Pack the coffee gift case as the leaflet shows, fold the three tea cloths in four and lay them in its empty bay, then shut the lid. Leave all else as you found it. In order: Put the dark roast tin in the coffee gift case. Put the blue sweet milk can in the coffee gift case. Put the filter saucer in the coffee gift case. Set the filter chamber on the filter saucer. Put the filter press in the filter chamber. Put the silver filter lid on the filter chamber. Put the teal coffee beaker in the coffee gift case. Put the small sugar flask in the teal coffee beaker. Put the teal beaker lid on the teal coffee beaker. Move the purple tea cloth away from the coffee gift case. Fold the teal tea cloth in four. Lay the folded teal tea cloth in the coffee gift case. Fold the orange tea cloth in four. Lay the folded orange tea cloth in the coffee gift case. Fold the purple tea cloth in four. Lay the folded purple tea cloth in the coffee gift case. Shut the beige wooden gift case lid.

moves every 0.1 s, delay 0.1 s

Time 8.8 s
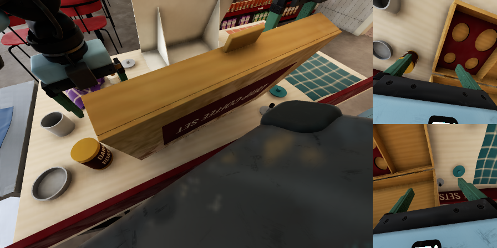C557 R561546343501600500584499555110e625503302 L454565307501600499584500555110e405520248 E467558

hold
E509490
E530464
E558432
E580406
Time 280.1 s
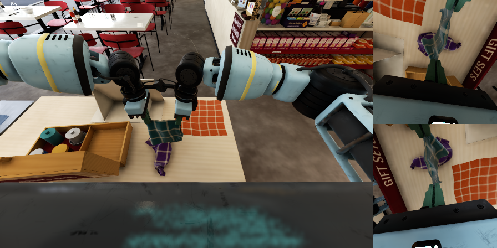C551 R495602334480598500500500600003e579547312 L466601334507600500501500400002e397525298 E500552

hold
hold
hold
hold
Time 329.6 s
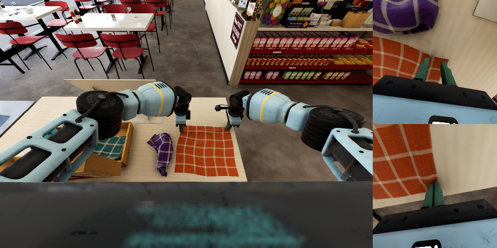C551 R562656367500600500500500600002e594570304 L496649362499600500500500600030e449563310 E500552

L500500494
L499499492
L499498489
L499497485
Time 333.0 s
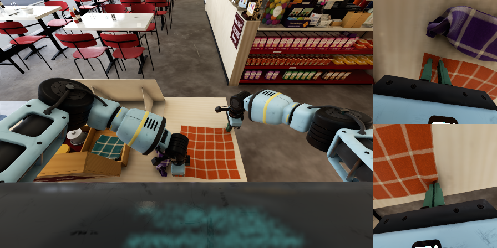C551 R562655363500600500500500600002e598569302 L495655305500600500500500600014e432556311 E500552

R500498495 L503502488
R500498495 L502502489
R499498496 L501502492500499500500
L501502494
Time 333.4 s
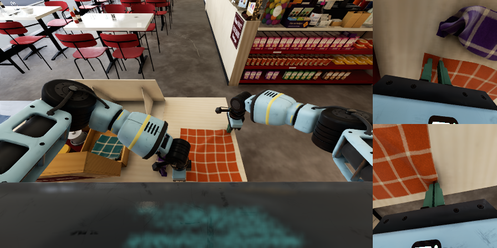C551 R562654361500600500500500600002e600568301 L496655301500600500499500600014e433557311 E500552

R500500499
hold
hold
hold
L500499499
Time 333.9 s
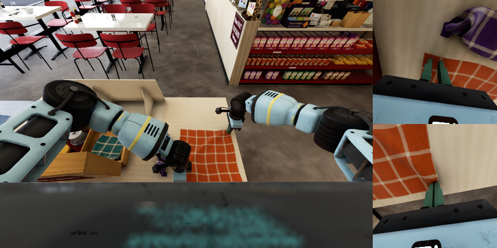C551 R562654360500600500500500600002e601568301 L496655300500600500499500600014e433557311 E500552

L500495500
L501490501500501500500
L501486502
L500485505
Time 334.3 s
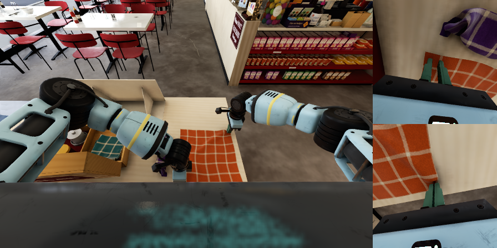C551 R562654360500600500500500600002e601568301 L496651300500600500500500600015e432554311 E500552

L499486510500500500504
L500489518
L500492525500500500505
L500493530e499492500
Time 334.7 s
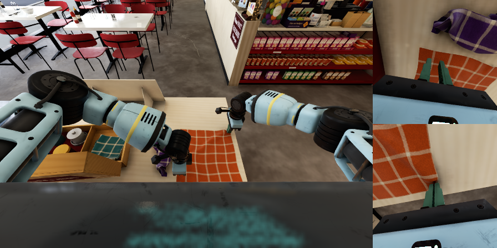C551 R562654360500600500500500600002e601568301 L496646308500600500500500600024e431551312 E500552

L500493533500500500504e500492500
L500492533
L499494532
L499494533
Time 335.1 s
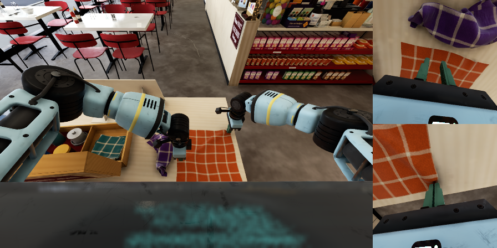C551 R562654360500600500500500600002e600568301 L496643322500600500500500600028e431549312 E500552

L500495533
L501498533500500500500
L500502533499500500503
L500504534
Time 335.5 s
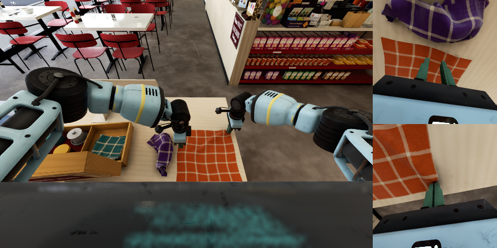C551 R562654361500600500500500600002e600568301 L496642337500600499500501600028e433551312 E500552

L500504533
L499504531
L500503529500500500500
L500503526
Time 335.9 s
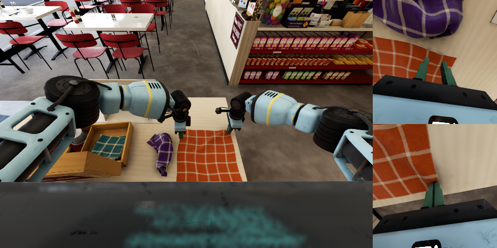C551 R562654361500600500500500600002e600568301 L496644351500600498500502600031e439556312 E500552

L500503523500500501500
L500502519
L500501515500500500500
L499502511
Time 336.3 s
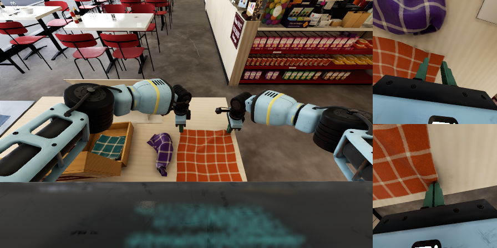C551 R562654361500600500500500600002e600568301 L496645359500600498500502600031e446559311 E500552

L500502508
L500500505
hold
L500500500
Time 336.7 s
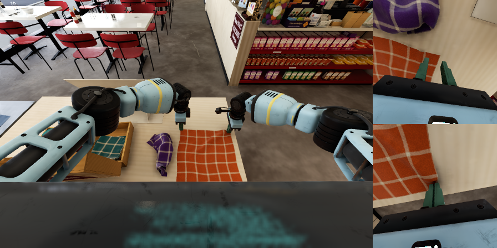C551 R562654360500600500500500600002e600568301 L496645362500600498500502600031e448561310 E500552

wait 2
L500502500
L501504500
L501506501
L501508501
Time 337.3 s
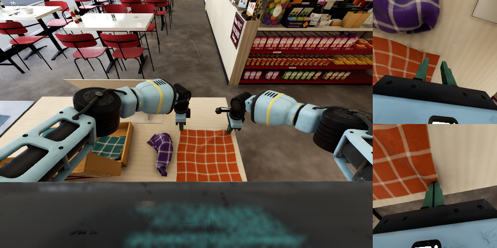C551 R562654360500600500500500600002e600568301 L496647362500600498500502600031e449562310 E500552

L502510500
L502511501
L501512501
L501512500
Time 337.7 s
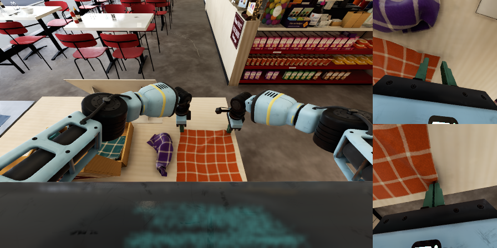C551 R562654360500600500500500600002e600568301 L497651362500600498500502600031e452565309 E500552

L500511500
L500509500
L500506500
L500504500
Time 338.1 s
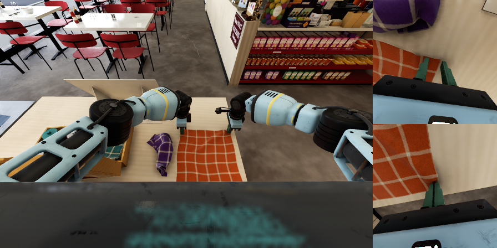C551 R562654360500600500500500600002e600568301 L497655362500600498500502600031e455568307 E500552

L500503500
hold
hold
L500501500500500500494
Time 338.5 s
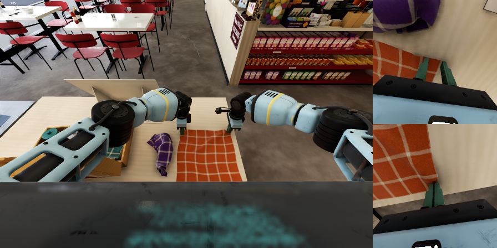C551 R562654361500600500500500600002e600568302 L497656362500600498500502600031e455569307 E500552

hold
hold
hold
L500501501500499500494
hold
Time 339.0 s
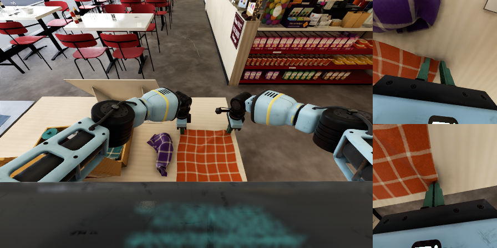C551 R562654360500600500500500600002e600568301 L497656362500600498500502600019e455569307 E500552

L500501500500500500500
hold
L500501500500500500496
hold
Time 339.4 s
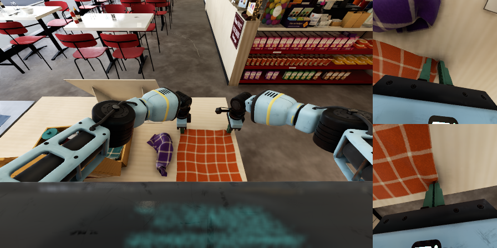C551 R562654361500600500500500600002e600568301 L497656362500600497499503600015e456569307 E500552

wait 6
L500501500500500500494
hold
hold
hold
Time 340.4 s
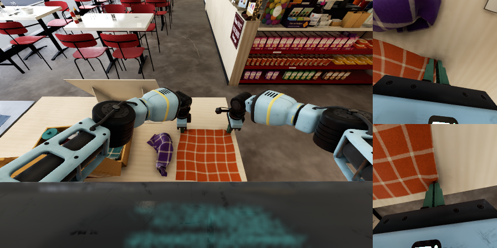C551 R562654361500600500500500600002e600568301 L497656362500600497499503600008e456569307 E500552

L500501500500500500495
hold
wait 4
R500499501 L499500501
R500497501 L499498501
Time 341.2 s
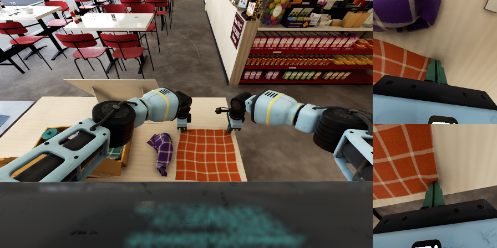C551 R562654361500600500500500600002e600568301 L497655362500600497499503600002e456569307 E500552

R499495502 L499494501501500500500
R499493502 L498491502
R499492503 L497490502501500500500
R500491504 L498489503
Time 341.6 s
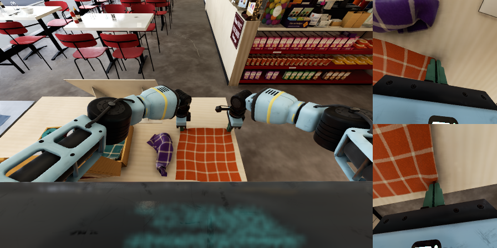C551 R561651362500600500500500600002e600567302 L496652363500600499499501600002e453566308 E500552

R499489505501500500500 L498486504501501500500
R499488505 L498485504
R499486506 L497484505501500500500
R499486507e496490505 L497485506
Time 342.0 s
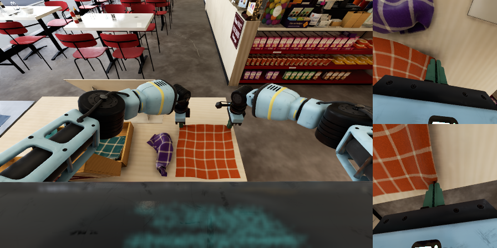C551 R561646364500600501500499600002e600565303 L495646365500600500500500600002e450562310 E500552

R498486508e495490505 L497485507
R498486509e496493504 L497485507
R498487507 L497487506
R499488506 L498488506
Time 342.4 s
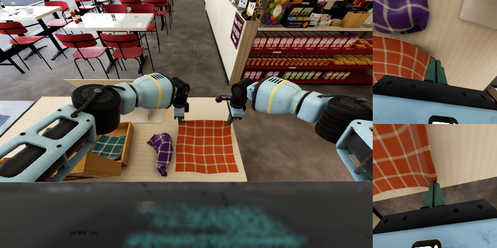C551 R560640367500600501500499600002e599561304 L494639368500600500500500600002e449558311 E500552

R499490505 L499490505
R500493504 L499492503
R500494504 L499494502
R500495503 L499495502
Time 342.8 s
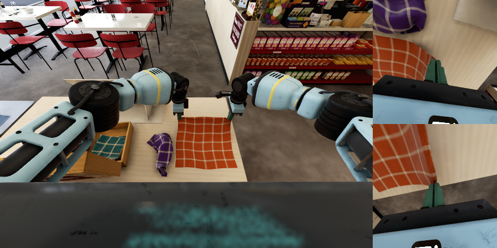C551 R560636369500600501500499600002e598559305 L494635369500600500500500600002e449556311 E500552

hold
hold
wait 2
R500500500
R500500499 L500500499
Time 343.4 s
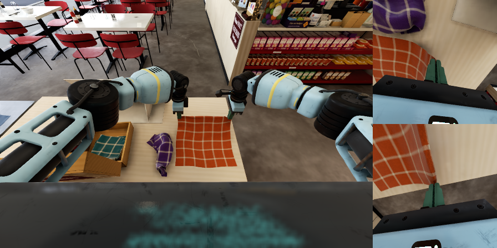C551 R560635370500600501500499600002e597559305 L493635370500600500500500600002e449556311 E500552

R500499497 L500499498
R500497495 L500497496
R500496493501500500500 L500496494501500500500
R500495491 L500495491
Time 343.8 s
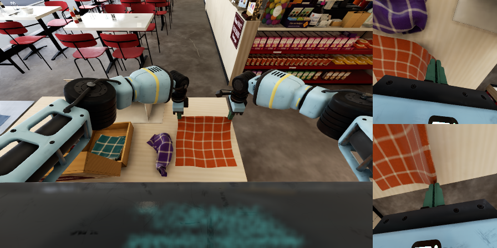C551 R560634368500600501500499600002e600558304 L494634368500600501500499600002e446555311 E500552

R500494489501500500500 L500494489501500500500
R500492487501500500500 L499492487502500500500e484485502
R500492485502500500500 L500492485502500500500
R500492483503500500500 L500491484503499500500
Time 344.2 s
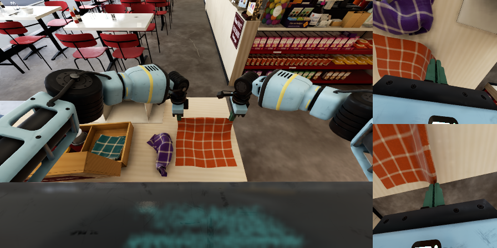C551 R560631362500600504500496600002e606556301 L493631362500600504500496600002e440549312 E500552

R501493480504500500500 L500493481504500500500
R501494479506500500500 L500494479506500500500
R500496478508500500500e521493486 L500496478508500500500
R500499477508500500500 L499498478509500500500
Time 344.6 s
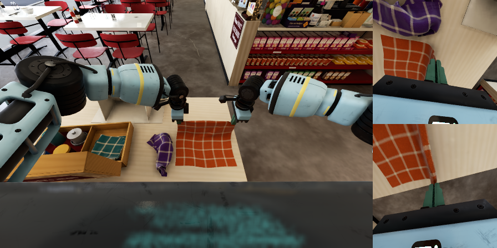C551 R560629353500599513500487599002e615554296 L493628353500599513500487599002e432542312 E500552

R500501478509500500500 L500501478509500500500
R501506479509500500500 L500505479508500500500
R501508480508500500500 L500508480508500500500
R500510480508500499500 L500510480508500500500
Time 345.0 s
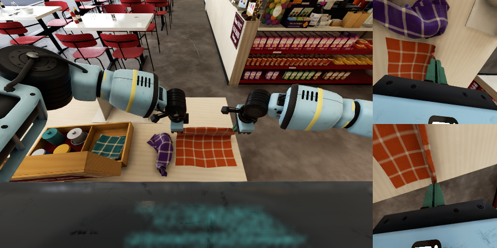C551 R560631343500596528500472596002e622555290 L493631343500596528500472596002e429539312 E500552

R500512480508500499500 L499512480508500500500e502499501
R500513481508500500500 L499512481508500500500
R501513482509500500500 L500513481508500500500
R501513482508500500500 L501513481508500500500
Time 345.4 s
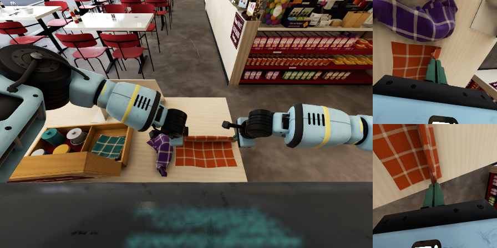C551 R560636334500592540499460592002e627559285 L493636334500592539500461592002e430540312 E500552

R500515482505500500500 L501515482506500500500
R500516484504500500500 L500516484505500500500
R501517485504500500500 L499517484504500500500
R500517485504500500500e501510495 L500516485504500500500
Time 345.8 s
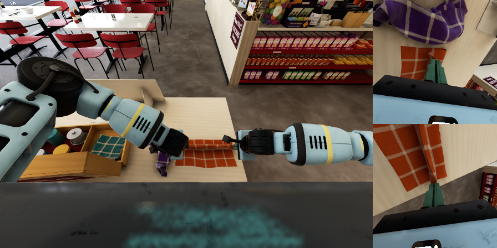C551 R560642327499589545499455589002e628564281 L493642328500589545500455589002e432546312 E500552

R500515486504500500500e500509496 L500515486504500500500
R500513488503500500500 L500514488503500500500
R501512489502500499500 L500512490502500500500
R501511491502500499500 L500510491
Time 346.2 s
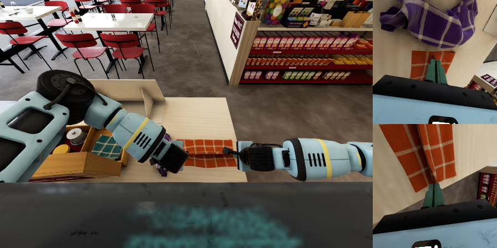C551 R560648322500587549499451587002e628568279 L493648322500587550500450587002e434553312 E500552

R500509494 L500509493e506506499
R500507495 L500507495
R500505496 L500505496
R500504498
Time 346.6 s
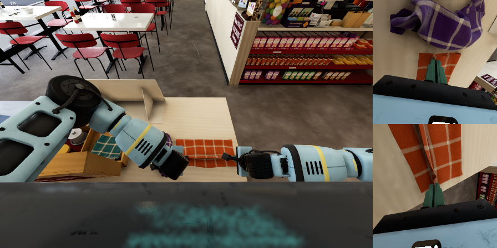C551 R560651319500586550499450586002e628571278 L493651320500587550500450587002e436555312 E500552

L500501499
hold
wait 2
R500500498500501500500 L499500499
R500500497500501501514 L499501498501499500514
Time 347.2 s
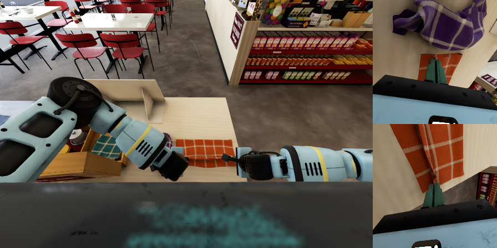C551 R560652319500587550499450587002e628571278 L493651320500587550500450587002e436555312 E500552

L500501498
R501500499500500500500
R500500500
hold
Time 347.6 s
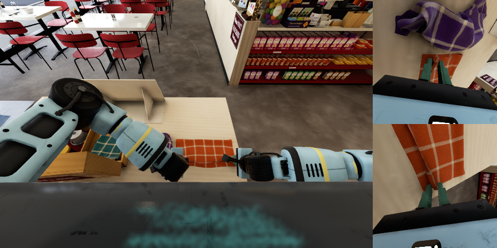C551 R560652318500587550500450587016e628571277 L493651319500586550499450586016e436556312 E500552

hold
hold
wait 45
R500500498498500500500 L500500498499500500500
R500500495497500500500 L500500495497501500500
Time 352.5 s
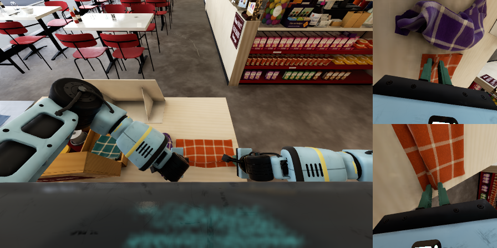C551 R560652318500587548500452587016e628571278 L493651318500587549499451587016e436556311 E500552

R500499492496500500500 L500499492495501500500
R500499489494500500500 L500499490494500500500
R500498487493500500500 L499499487493500501500
R500497486492500500500 L500497486491500501500
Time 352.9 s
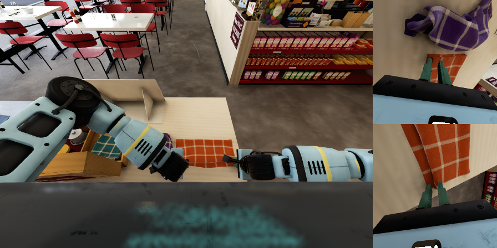C551 R560651314500591542500458591016e629570277 L493651314499591542500458591016e435555312 E500552

R500492489490500500500 L500492489490500500500
R500487492488500500500 L499487492488500500500
R499483495487499500500 L500484495487500500500
R499482496487500500500e499483508 L500484498488500500500e493481500
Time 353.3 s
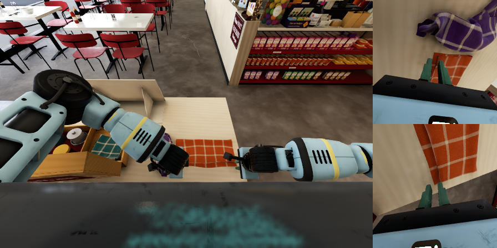C551 R560646310500597526499474597016e630565279 L493646310499597526500474597016e432549312 E500552

R498483497489503500500e497486509 L501484502490498499500
R496485499491505501500 L500485507491496499500
R494487500492506501500 L500487510492494499500
R493487502493507501500 L500487513493494500500
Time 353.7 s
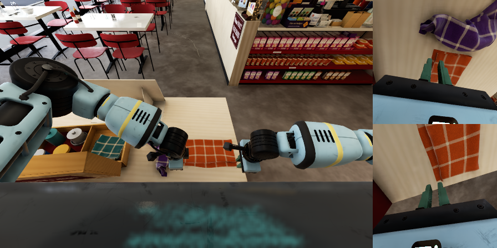C551 R558639309500599512506488599016e628560282 L493639313500599512494488599016e428544312 E500552

R494488502494507500500 L500488513494494500500
R495489501495507500500 L501489513494494500500
R495490501495506501500 L501490511495495499500
R496492501495505501500 L500492508496496499500
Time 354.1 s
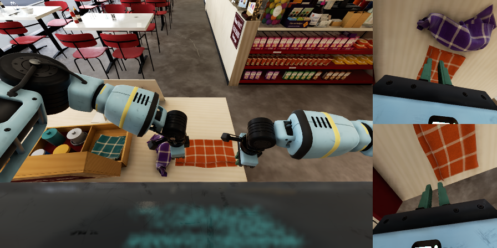C551 R556635310500600503516497599016e626559285 L494634318500600503486497599016e427542311 E500552

R497494501497504500500 L500494507497497500500
R498496500498502500500 L500496505
R499498500499501500500
L500499500500499500500
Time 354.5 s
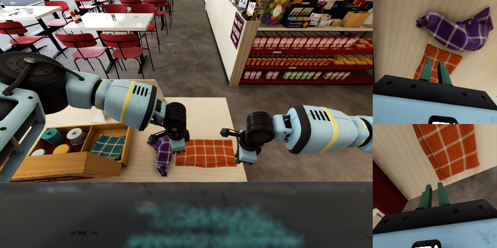C551 R555633310500600500520500598016e625558286 L494632320500600500483500599016e426542311 E500552

hold
hold
R499500500500502500514 L501501502500498500514
R497501500500504500500 L503501504500496500500
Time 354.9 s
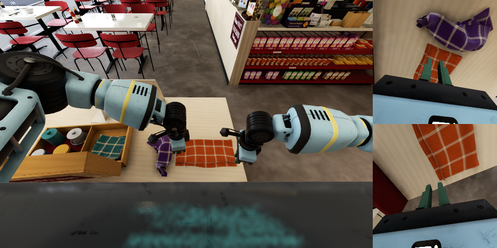C551 R555633310500600500522500598017e625558286 L494633320500600500481500598017e426542311 E500552

R495502501501507500500 L505501505500493500500
R494502501501509501500 L506501507500491500500
R493502501501511501500 L508502508499488500500
R492502501501514500500 L510503510500486500500
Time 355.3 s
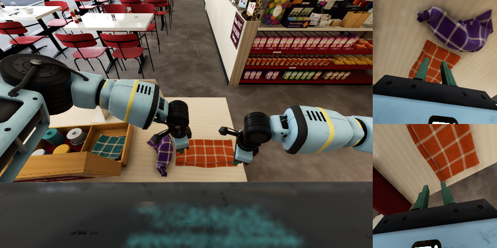C551 R552633311499600501534499594030e624560287 L497633323500600499468500595030e429543312 E500552

R490502501501515500500 L511503511500484500500
R489503501502516501500 L511503512500483500500
R490503501502517501500e493504505 L511503513500482500500e514503501
R490503500502517500500 L512503513500482500500e514503501
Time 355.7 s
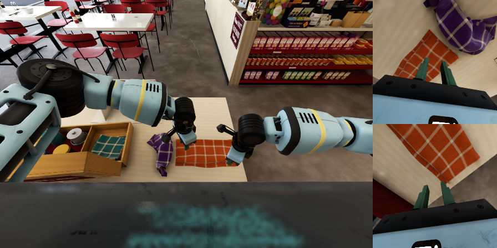C551 R548635311499600504556498583030e621562289 L501635329499600499445500584030e435545312 E500552

R489503501502517500500 L512502513500483499500e514504500
R489504501501517501500 L512503512499483499500
R489503502501517501500 L512503512500482500500
R489505501501516501500 L512506511500482500500
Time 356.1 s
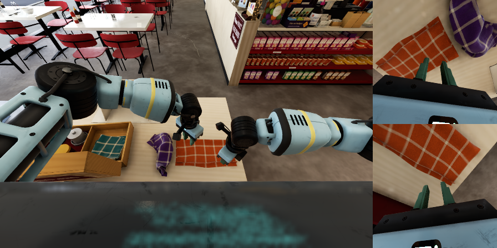C551 R543636312500600506576496565030e617565292 L507636334500600498425501566030e441548313 E500552

R487506502502516501500 L514506510500483500500
R486508503502517501500 L515508509500483500500
R485510503502518502500 L516509508500483500500
R485510504502518502500 L516510507500482500500
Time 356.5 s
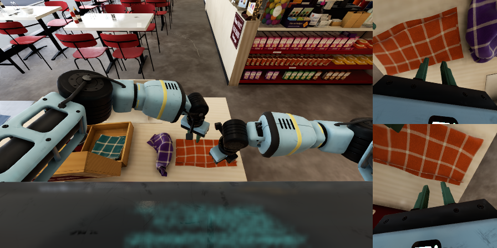C551 R537640313500600509590497544030e612570294 L513639338500600498410501544030e449552312 E500552

R485511504502517502500 L517511507500482500500
R484511503502517502500 L517511506499483500500
R485510504502516502500 L515510506499484501500
R487509504502515501500e487509504 L514510506500485501500
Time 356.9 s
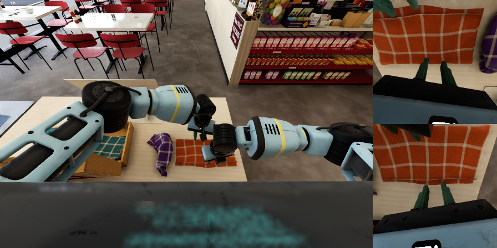C551 R530644314499599512598498519030e605576295 L520644341500600496402501519030e459558309 E500552

R489508503502513501500 L512508505500488500500
R491507502501510501500 L510507503500490500500
R493505502501507501500 L508504503501492500500
R495504501501505501500 L505504502500494500500
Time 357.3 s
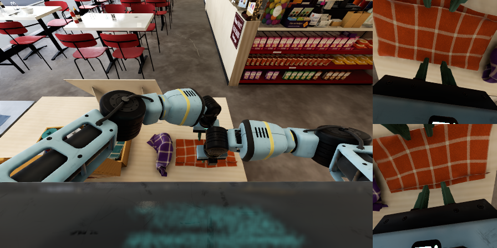C551 R526647316500599514600500502030e601579296 L525647343500600497400500501030e465562306 E500552

R497502500 L502502502
R499501500500501500500
hold
hold
R500501500 L500501500
